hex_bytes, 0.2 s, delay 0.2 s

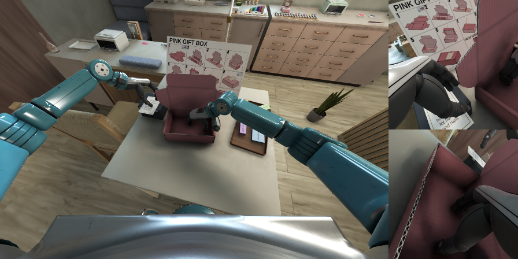R 15 525 375, 0 100 1, -90 0 45, 69, tips 15 5 125, 21 88 125, 4 88 125. L -187 422 447, 40 88 -25, -45 -5 -89, 36, tips 15 -21 125, 21 -73 126, 4 -72 125. Base. Head 0 56. Camera 1323, 0 83 56, 100 0 0

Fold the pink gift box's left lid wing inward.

8008008008008008004AE8008008008008008008008008008748D38658A07C98849F3800800800800800800800800800800800800800800
